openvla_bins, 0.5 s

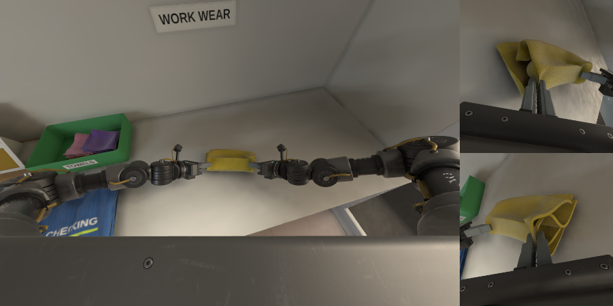R 101 52 698, -67 -8 74, 74 -8 66, 4. L -102 52 696, 67 -8 74, 75 7 -66, 4. Base. Head 0 56. Camera 669, 0 -56 -83

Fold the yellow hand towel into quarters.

127 151 130 153 143 130 0 129 151 130 155 113 126 0 128 128 128 128 128
